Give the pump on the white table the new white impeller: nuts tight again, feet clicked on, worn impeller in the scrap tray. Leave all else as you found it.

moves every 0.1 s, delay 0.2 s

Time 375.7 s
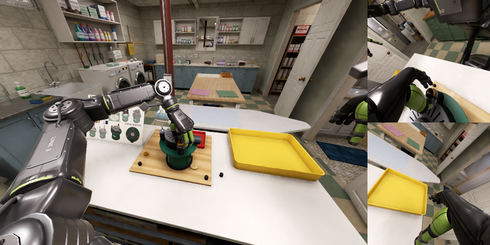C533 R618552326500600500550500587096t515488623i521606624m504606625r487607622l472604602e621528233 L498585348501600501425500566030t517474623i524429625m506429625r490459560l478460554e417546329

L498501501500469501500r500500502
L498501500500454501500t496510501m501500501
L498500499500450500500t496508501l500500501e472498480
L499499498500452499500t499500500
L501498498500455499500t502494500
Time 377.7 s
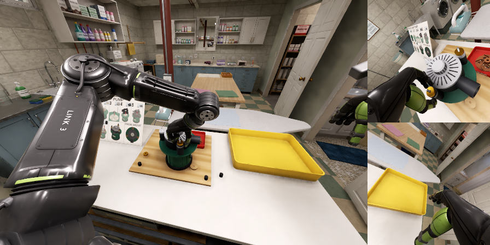C533 R618553326500600500550500587096t515488623i521606624m504606625r487607622l472604602e621528233 L498585348501600500589500454033t515478625i524430625m505429625r490460566l479461560e445517328

L499500500500471500500e515497498
L498500499500489500500t500496499i500504499m500502499e510492495
L499499499500506500500t501493497i499500498m500500498r500500499l500500498
L499499499499525500500t502490497i499501499m499501498r500500497l501500497
L498499499499542500500t501493498i499501499m500501499e485493495
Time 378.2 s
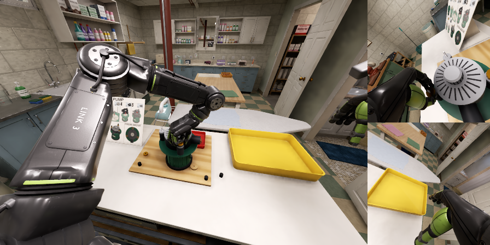C533 R618553325500600500550500587096t515488623i521606624m504606625r487607622l472604602e621528233 L497585348500600500600500509019t514472626i524438626m507436626r490460566l479461560e456513325

L498499499500551500500i500502499r500500497l501499497
L498499500500554499500t497494498r500500497
L499500501499554499500i501503500l500500498
L500501501499554500500t498494498i500505499m500501500r500500497l500500498e454515501
L501501500500554499500t499493498l500500498
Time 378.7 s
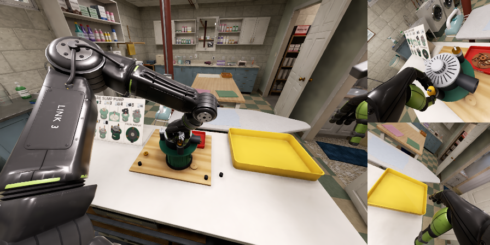C533 R618552326500600500550500587096t515488623i521606624m504606625r487607622l472604602e621528234 L497585348500600500571500430019t516470624i524435625m506436624r490460561l479460555e446510324

L500502498499554499500i500503499r500499497l500499498e443530498
L499502497499554499500m500502499l500499498
L499502498499554499500
L499501498500551499500t498494499r499499499l500499499
L499501498500547499500
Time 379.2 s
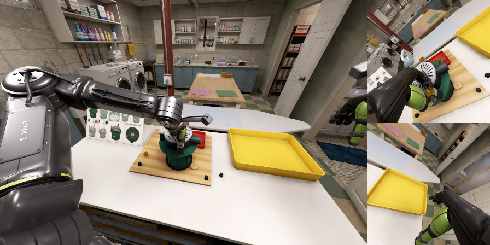C533 R618553326500600500550500587096t515488623i521606624m504606625r487607622l472604602e621528233 L498585348500600500488500401018t516470624i524437625m506436624r490459558l479460552e418522322

L500501498499544499500
L502501498499542499500t498494498i499504499r500499499
L503500497499542499500
L502500497499543499500e502521508
L501500497499544499500e509525514
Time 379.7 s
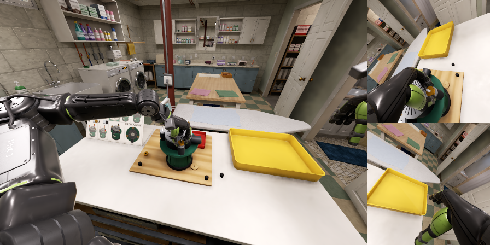C533 R618552326500600500550500587096t515488623i521606624m504606625r487607622l472604602e621528233 L498585348499600500416500446018t516470624i524436625m506438623r490458557l478459551e403537317

L500500499499541499500t497492498i500501500r500499499
L501500500499532499500
L501500499499521500500
L501500497499510500500
hold
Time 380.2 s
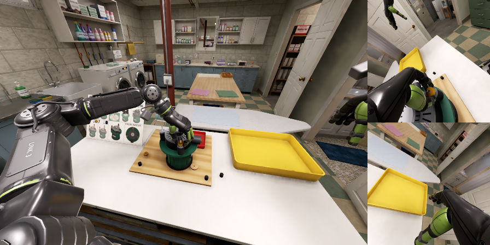C533 R618553326500600500550500587096t515488623i521606624m504606625r487607622l472604602e621528233 L498585348501600500401500517018t515471624i524437625m506437623r490457556l478458551e407545322

hold
hold
L501500498500512501500t498490498m500502500
L501500498500523501500t499484495i499505499m500505498r500500501
L501500498499529501500t499483495i499506499m500507498
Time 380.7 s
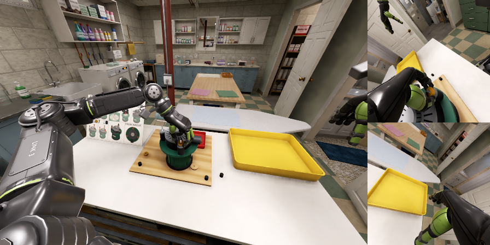C533 R618553326500600500550500587096t515488623i521606624m504606625r487607622l472604602e621528233 L498585348501600501404501528019t514470624i524437625m506436623r490457556l478458551e408545323

L501500499499529500500t498482494m500507498
L502500499499519500500i499506498r500500499
Lt495483494
hold
Lt493483494
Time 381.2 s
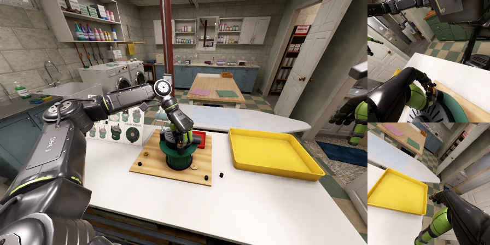C533 R618553326500600500550500587096t515488623i521606624m504606625r487607622l472604602e621528233 L497585348501600500424500565016t518469624i524438625m506438623r490457556l478458551e417546329

L501500498
hold
hold
Lt494487496i500504499m500504499
Lt498496499i500501500m500502500
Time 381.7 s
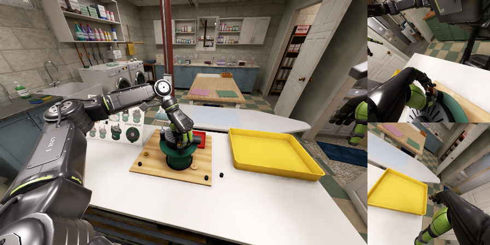C533 R618553326500600500550500587096t515488623i521606624m504606625r487607622l472604602e621528233 L497585348501600500424500565016t518470624i524438625m506438623r490457556l478459551e417546329

Lt500501500i500499500m500499500
Lt500503500i500497500m500497500
Lt499505500i500495500m500494500
Lt497506500i500493500m500492501r500500503l500501501
Lt496507500m500495501r500501504l500502505
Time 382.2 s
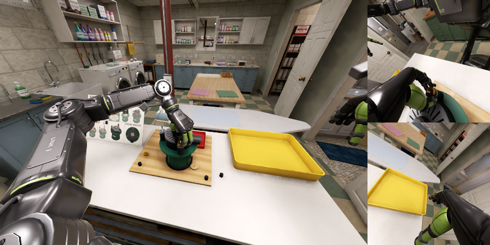C533 R618553326500600500550500587096t515488623i521606624m504606625r487607622l472604602e621528233 L498585348501600500424500565021t519472624i524436625m506436623r490457556l478459551e417546329

Lt495507500m500498501r500502507l500501504
L500499500500499500500t494507500r500501504l500501503
L500499500500493500500t494507501m500500501r500500503l501500502
L499499500500484500500t493507501r500500502
L499500500500467500500t493507501l500500502
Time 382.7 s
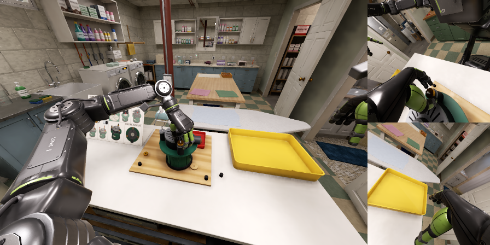C533 R618553326500600500550500587096t515488623i521606624m504606625r487607622l472604602e621528233 L498585348500600500423500564030t518475623i524430625m506430625r490459562l478460556e417546330

L498500500501453500500r500500502l500500502
L498499500500451500500e474497481
L499498499500453499500t500501500r500500502
L501498498501456500500t503497500r500501501l500500501
L501499497500458500500t504496500m500499500
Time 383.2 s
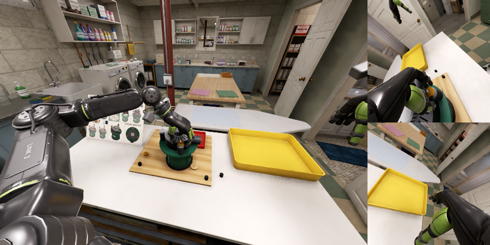C533 R618553326500600500550500587096t515488623i521606624m504606625r487607622l472604602e621528233 L497586348499600500400499506037t511482625i524430625m506430625r490459565l478460558e406546322

L501499498500457500500t503496500
L500499499500456500500e508487504
L499499501501455500500
L497499503501451501500
L496499504500446501500
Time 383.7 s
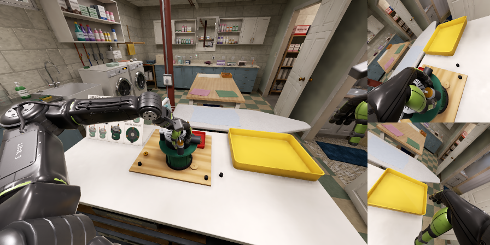C533 R618553326500600500550500587096t515488623i521606624m504606625r487607622l472604602e621528234 L498585347500600499433500426033t515477625i524430625m508429625r490460566l478460559e403543320

L496501503500453501500t500488500i500510501m499499501e540479518
L498501501500468501500m500499501e531483511
L498501499500482501500t500496500i500502501m500500501
Lt501495498i499499499m500505500r500500499l501500499
L497501498499502501500t502492497i499501498m500507499r500500497l501500497
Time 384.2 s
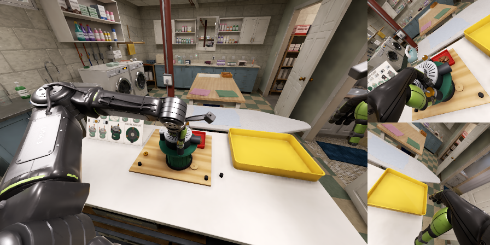C533 R618553326500600500550501587096t515488623i521606624m504606625r487607622l472604602e621528233 L498585348501600501503501400022t514471625i524438626m506430625r490460566l478460559e420532327

L498502499499510501500
L498501499499524501500t500493498i499505498r500500497l501500497
L499501498498541500500i499505499r500500497l500500498
L499501498499549499500t498493498l500500498
L500501498499549499500t497493498r500500497l500500498e469519483
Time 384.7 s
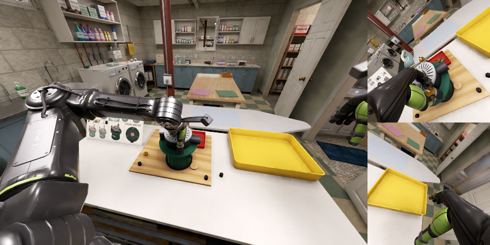C533 R618553326500600500550500587096t515488623i521606624m504606625r487607622l472604602e621528233 L498585348500600500480500402018t517469624i524436625m506435624r490460562l479460556e417534326

L502501498499547499500
L502501498500545499500r500499497l500499498
L500501499500544499500
L499501500499544499500t494493498i500501500l500499498
L499501502499544499500r499499499
